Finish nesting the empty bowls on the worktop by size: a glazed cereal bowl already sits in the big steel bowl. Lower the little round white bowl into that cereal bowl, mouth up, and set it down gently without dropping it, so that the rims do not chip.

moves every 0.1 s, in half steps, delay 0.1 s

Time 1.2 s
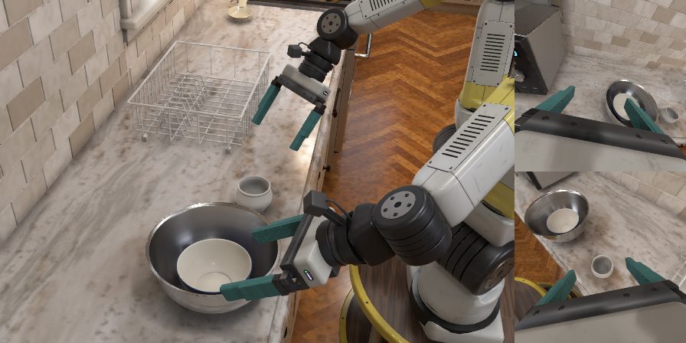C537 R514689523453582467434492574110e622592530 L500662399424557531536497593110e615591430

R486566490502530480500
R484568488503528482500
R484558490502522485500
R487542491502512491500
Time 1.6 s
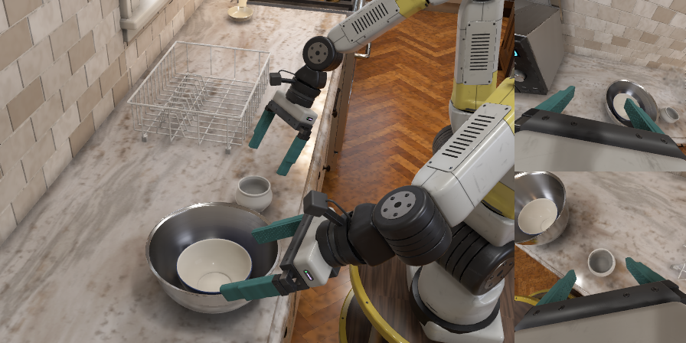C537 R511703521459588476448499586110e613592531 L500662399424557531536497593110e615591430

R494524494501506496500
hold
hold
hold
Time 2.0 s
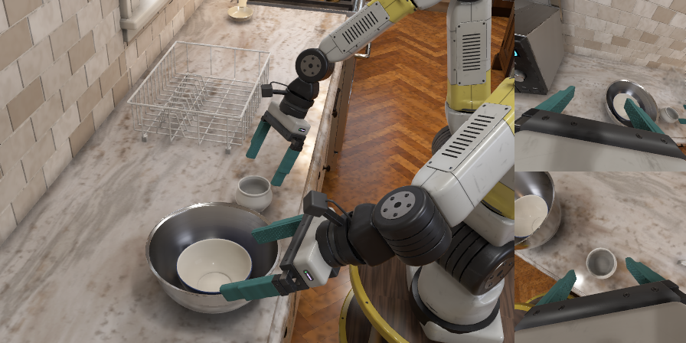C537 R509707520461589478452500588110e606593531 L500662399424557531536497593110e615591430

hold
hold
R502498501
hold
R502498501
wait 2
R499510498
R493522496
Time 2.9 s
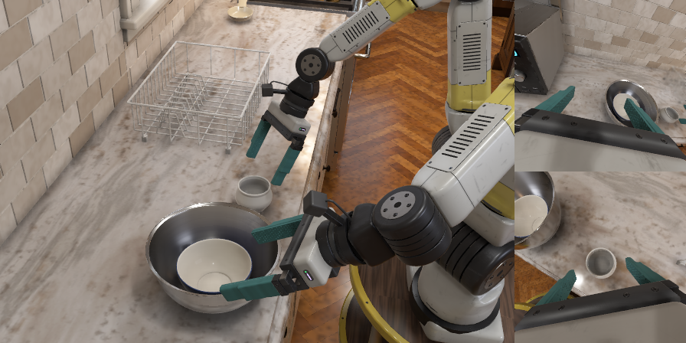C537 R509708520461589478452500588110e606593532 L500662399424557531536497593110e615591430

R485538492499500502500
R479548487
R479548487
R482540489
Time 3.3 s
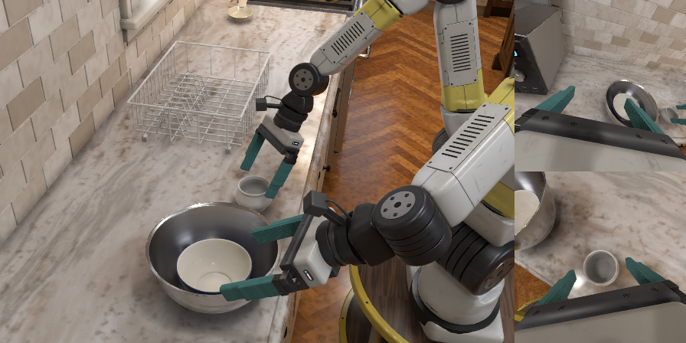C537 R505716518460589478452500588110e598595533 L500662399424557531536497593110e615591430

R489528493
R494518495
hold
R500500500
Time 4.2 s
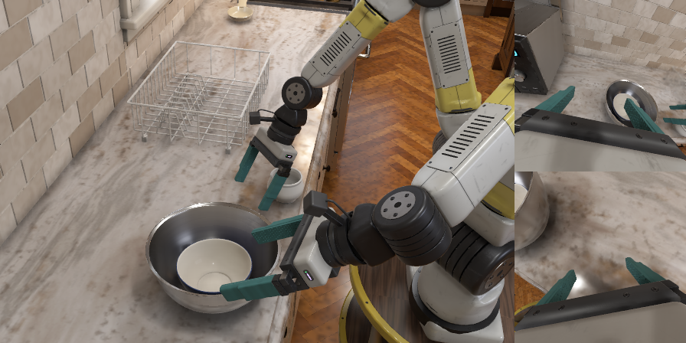C537 R503722516460589478452500588110e590597534 L500662399424557531536497593110e615591430

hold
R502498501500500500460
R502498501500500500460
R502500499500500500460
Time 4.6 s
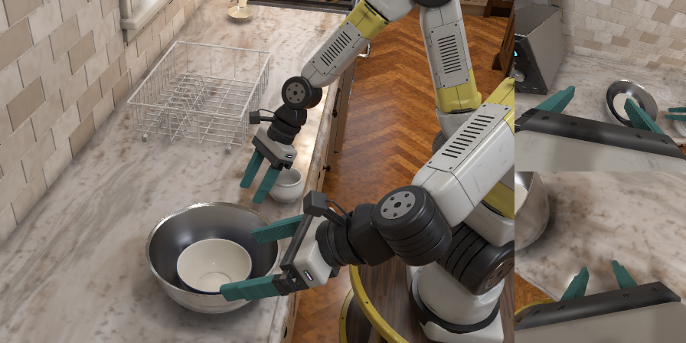C537 R503722517460589478452500588043e590597534 L500662399424557531536497593110e615591430

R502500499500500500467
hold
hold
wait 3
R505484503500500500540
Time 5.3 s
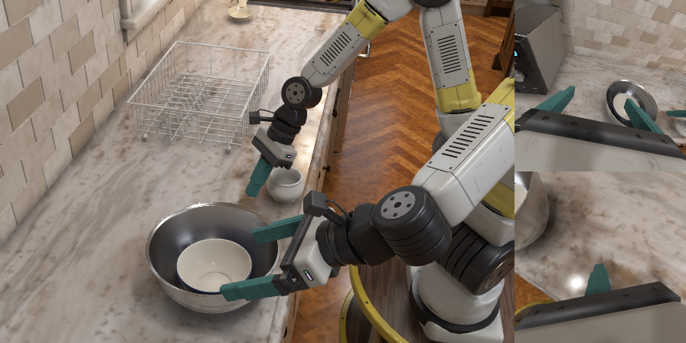C537 R503722516460589478452500588000e590597534 L500662399424557531536497593110e615591430

R512468507500500500540
R529452512500500500540
R544446522500500500540
R560450534500500500540
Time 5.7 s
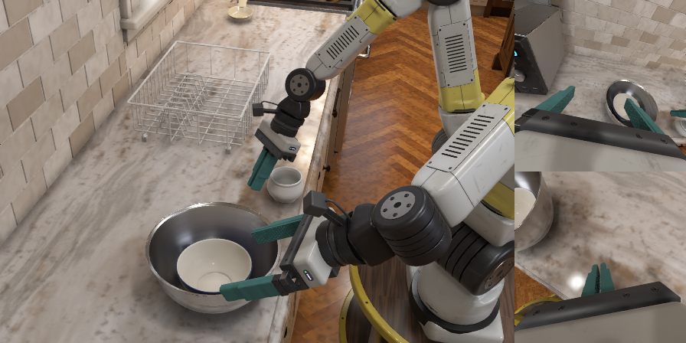C537 R507715518460589478452500588027e601594532 L500662399424557531536497593110e615591430

R575462540500500500540
R577476539500498500540
R570488537500498500533
R552496528499500498500
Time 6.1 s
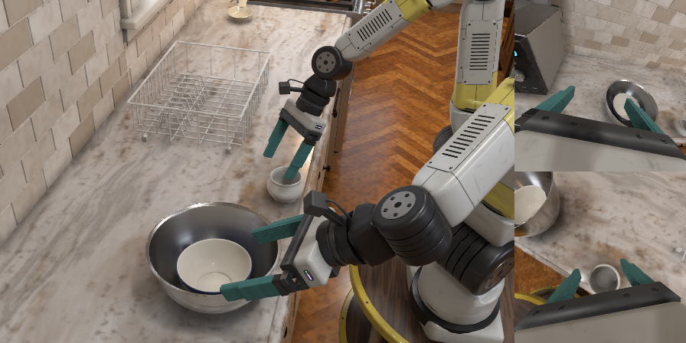C537 R522707527460589478451500587107e619592530 L500662399424557531536497593110e615591430

R535500519
R517500509
hold
hold
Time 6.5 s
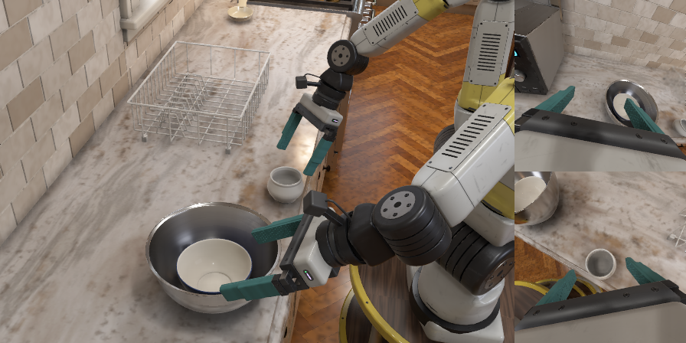C537 R528707530460589478452500587110e622592530 L500662399424557531536497593110e615591430

hold
R497510497
R492522494
R486536490
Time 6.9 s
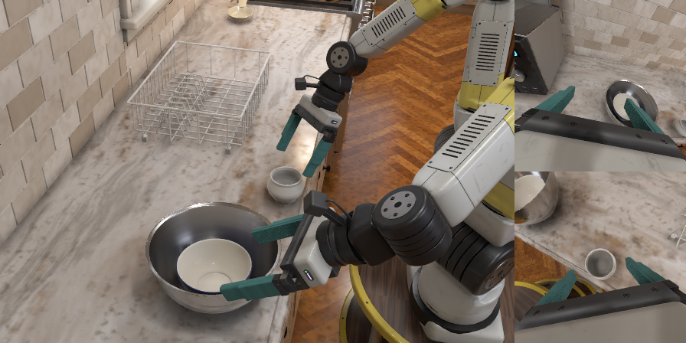C537 R527709530460589478451500587110e621592530 L500662399424557531536497593110e615591430

R482546489
R482546489
R484538490
R489528493
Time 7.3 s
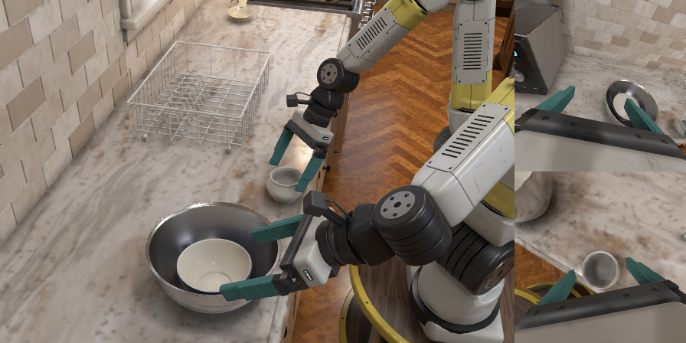C537 R523720527461589478451500587110e608593533 L500662399424557531536497593110e615591430

R494518495
R499508498
hold
hold
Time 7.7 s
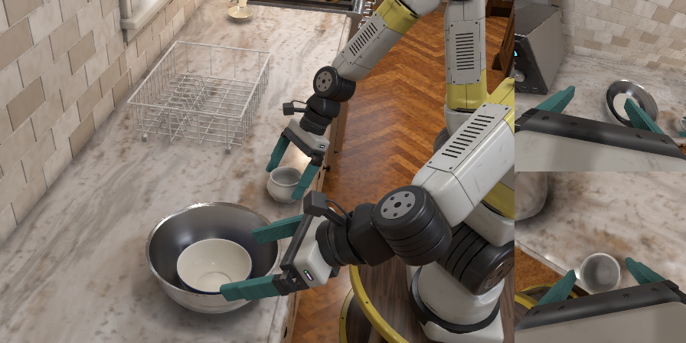C537 R522722527460589478451500587110e605594534 L500662399424557531536497593110e615591430

R502498499500500500460
R502500499500500500460
R502500499501500502460
hold
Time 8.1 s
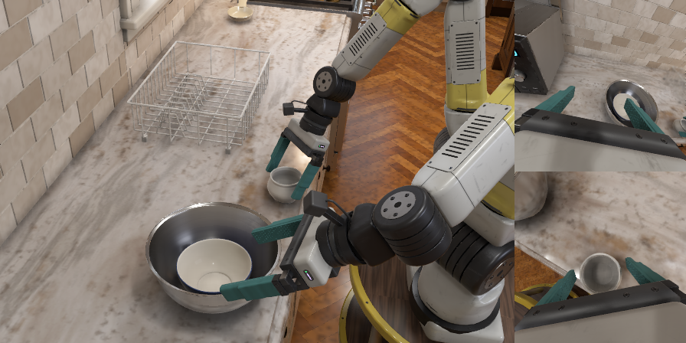C537 R522722527460589478451500587110e605594534 L500662399424557531536497593110e615591430

hold
R502498501500500500460
R502498501500500500490
R502498499500500500490
R502498499500500500490
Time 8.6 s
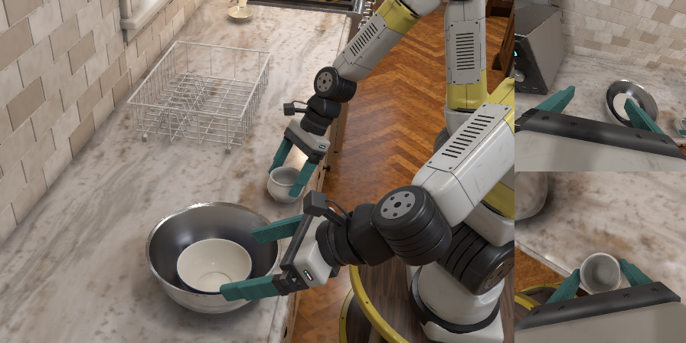C537 R522722527460589478451500587085e605594534 L500662399424557531536497593110e615591430

hold
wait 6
R502496499
hold
hold
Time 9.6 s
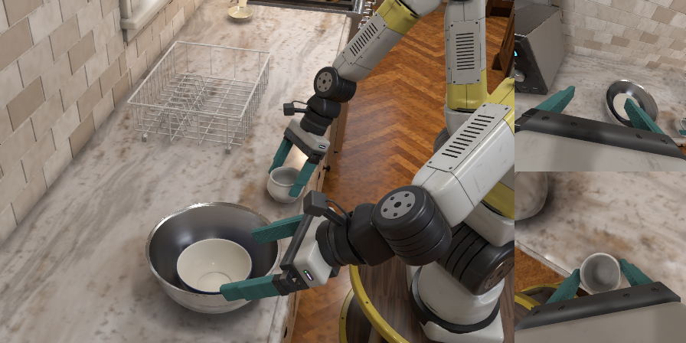C537 R522722527460589478451500587085e605594534 L500662399424557531536497593110e615591430

R502498499
hold
R502496499
R502482499
R502462499
R499436496
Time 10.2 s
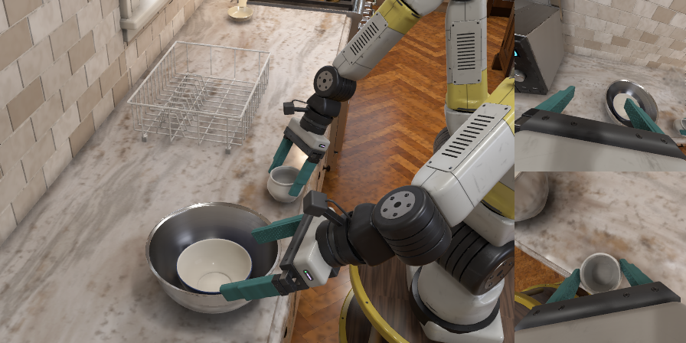C537 R522720526460589478452500587085e608593533 L500662399424557531536497593110e615591430

R497416490500496500500
R495404483500492500500
R489402472500490500500
R483408459500490500500
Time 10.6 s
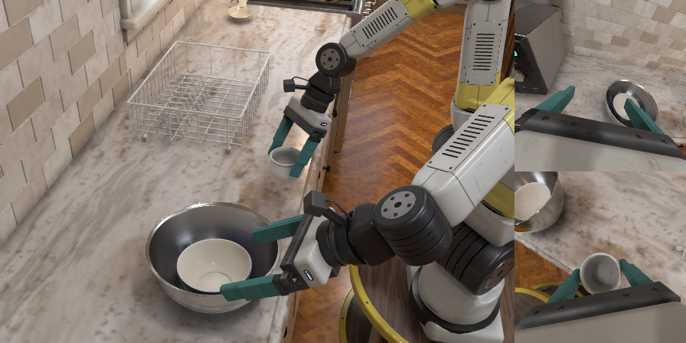C537 R520701524461589477448500586085e621591529 L500662399424557531536497593110e615591430

R478416448500490500500
R472428435500488500500
R467440424499488502500
R462458415499488502500
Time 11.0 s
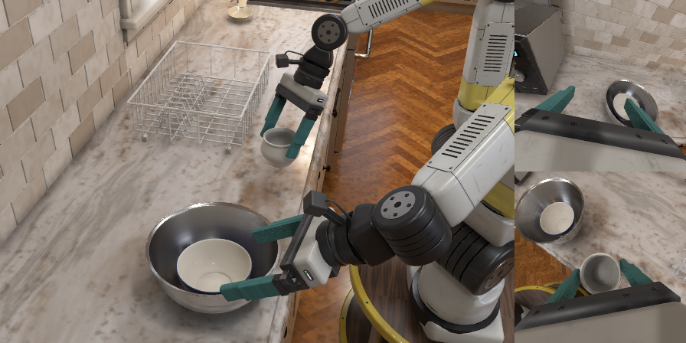C537 R516685513464590475442500582085e622591528 L500662399424557531536497593110e615591430

R461472412498488501500
R459486408498488501500
R461496407500488500500
R461506407501488502500
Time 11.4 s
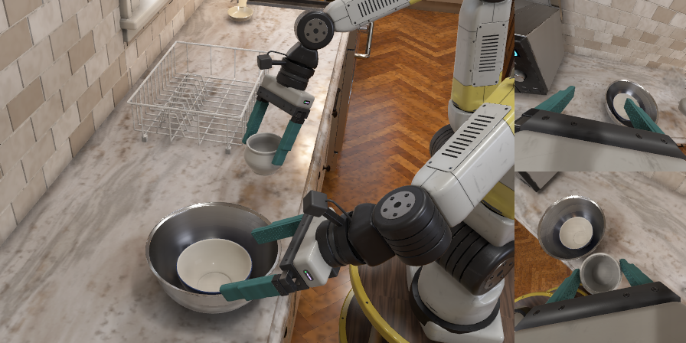C537 R505679491466589470434500575085e609592527 L500662399424557531536497593110e615591430

R459512408499488502500
R460518410498488501500
R461522412498490501500
R464524417499490502500
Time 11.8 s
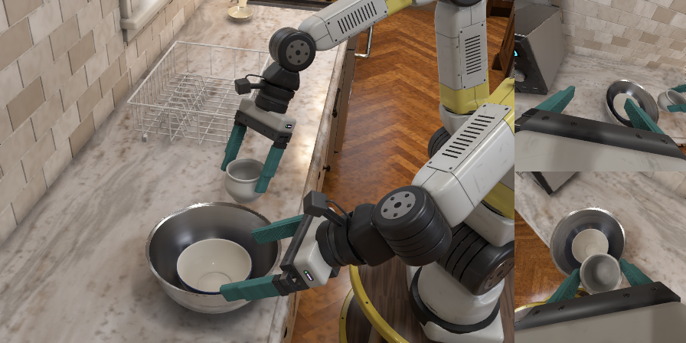C537 R496683470469589467427500569085e593594523 L500662399424557531535497593110e615591430

R469524426501492502500
R477518446500494500500
R486510467
R495504485
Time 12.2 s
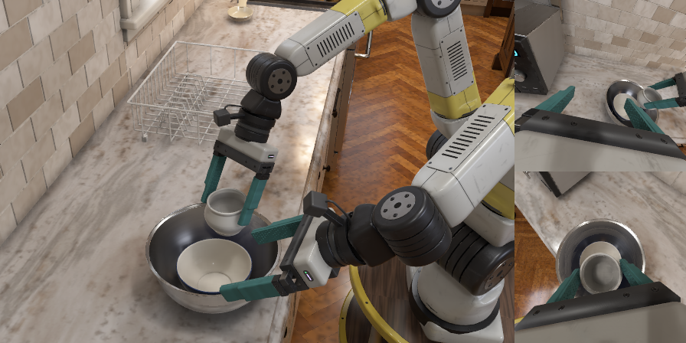C537 R489688456471589466424500565085e582598518 L500662399424557531536497593110e615591430

hold
hold
hold
hold
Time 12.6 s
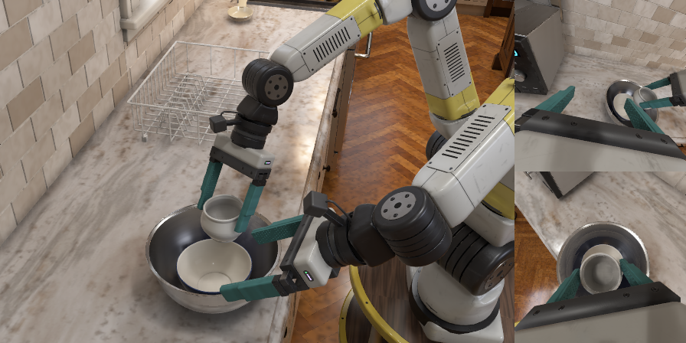C537 R489688454471589466424500565085e582598518 L500662399424557531536497593110e615591430

hold
R503496503
R504496505
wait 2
R502498501
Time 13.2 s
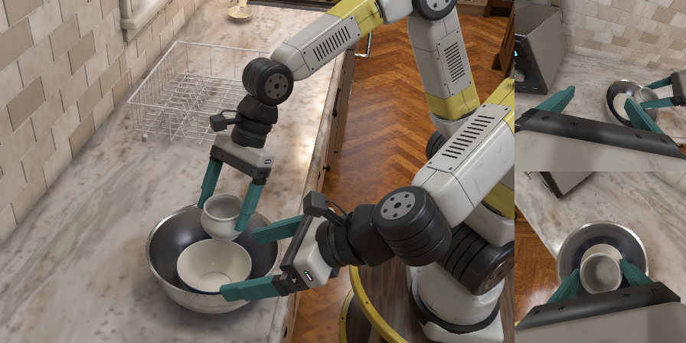C537 R489688455471589466424500565085e582598518 L500662399424557531536497593110e615591430

hold
R499504498
R495514491
R488532483
R485552477499498502500
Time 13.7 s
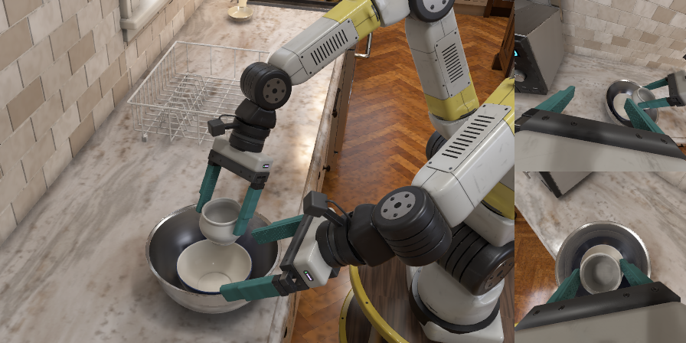C537 R487692453471589466424500565085e579599516 L500662399424557531536497593110e615591430

R485566479
R492574486
R498574492
R499568498
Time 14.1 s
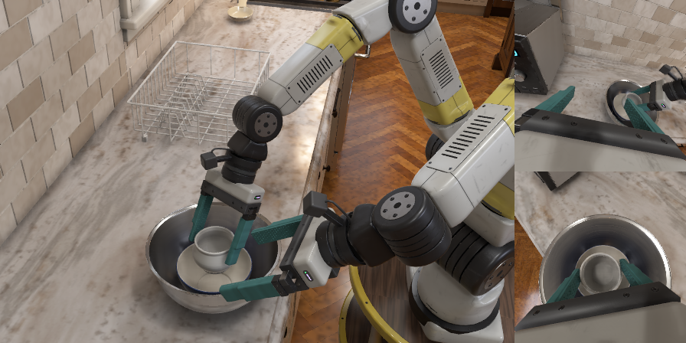C537 R484707449470589465423500564085e572603514 L500662399424557531536497593110e615591430

R502554501
R502534501
R503522503
R502514501e485510507
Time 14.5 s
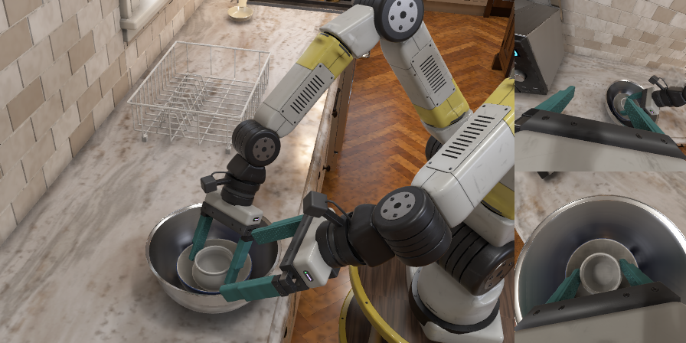C537 R484718449470589465423499564085e565607511 L500662399424557531536497593110e615591430

R502508501e488508508
Re493504504
hold
hold
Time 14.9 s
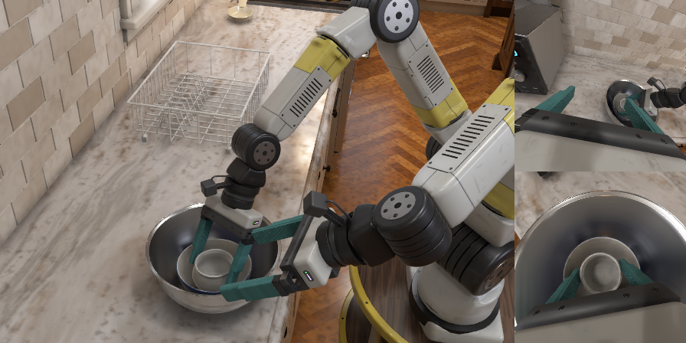C537 R484719449470589465423500564085e564608513 L500662399424557531536497593110e615591430

R503502503500498500510
R503502503500498500509
hold
R502502501
hold
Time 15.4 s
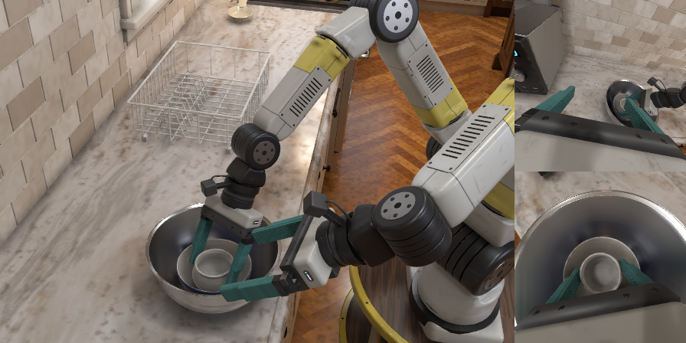C537 R484719449470589465423500563085e564608513 L500662399424557531536497593110e615591430

hold
R503490503
R506476506
R511456509
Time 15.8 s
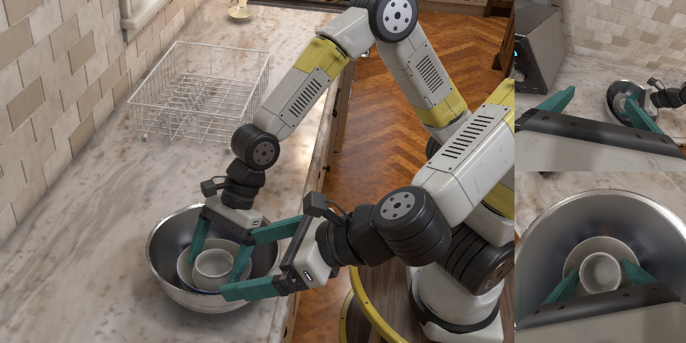C537 R484719449471589465423500563094e564608513 L500662399424557531536497593110e615591430

R517436516
R522420525500500500516
R529412533
R535412540
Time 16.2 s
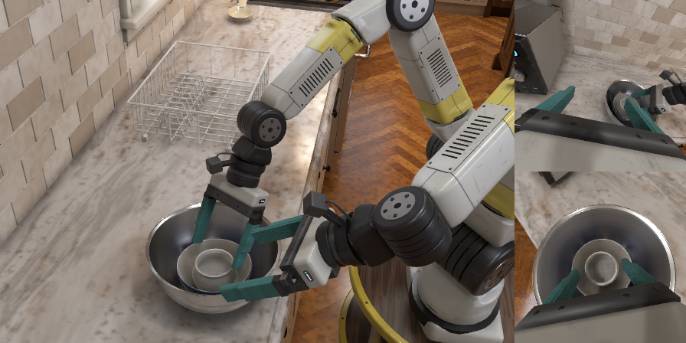C537 R487706452470589465423499564094e573602517 L500662399424557531536496593110e615591430

R539416545
R542424548
R544434549
R538450543
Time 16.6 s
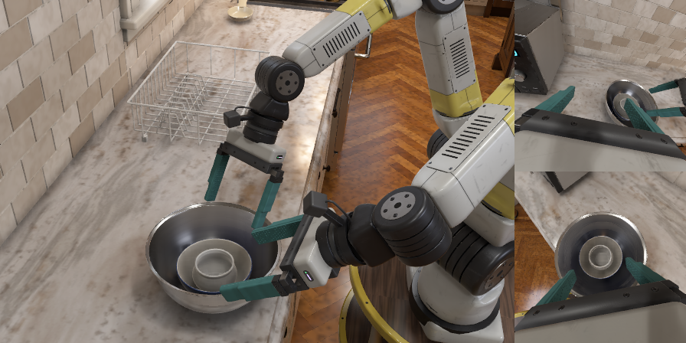C537 R495688462470589465423499564110e589595522 L500662399424557531536496593110e615591430

R526466532
R516482518
R509494508
hold
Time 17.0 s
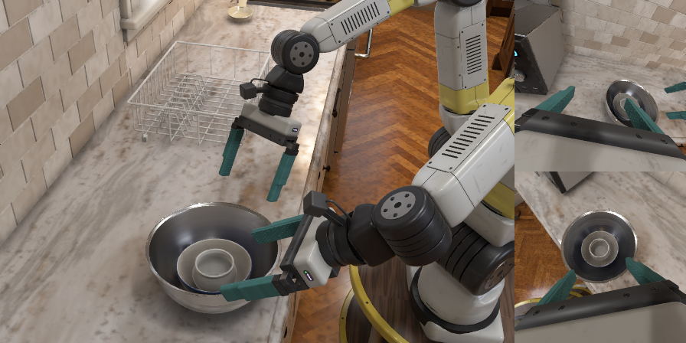C537 R501680469470589465423500563110e599593525 L500662399424557531536497593110e615591430

hold
hold
hold
R502498499
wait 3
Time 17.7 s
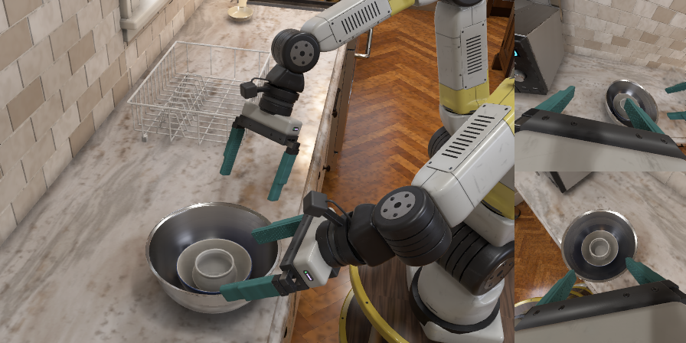C537 R501680469471589465423500563110e599593525 L500662399424557531536497593110e615591430

hold
hold
hold
hold
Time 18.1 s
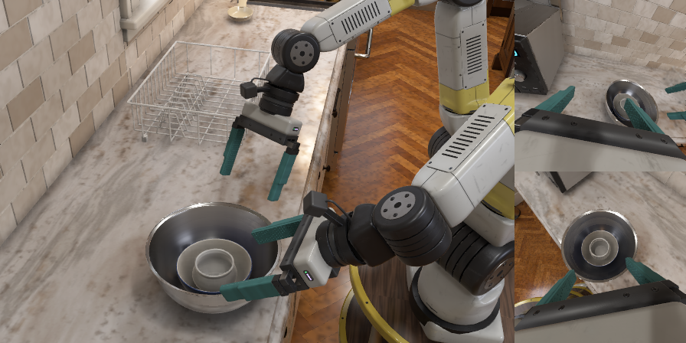C537 R501680469471589465423500563110e599593525 L500662399424557531536497593110e615591430

hold
hold
hold
hold
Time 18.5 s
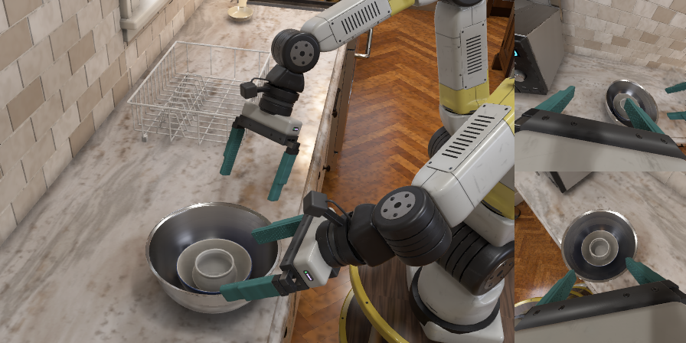C537 R501680469471589465423500563110e599593525 L500662399424557531536497593110e615591430

done
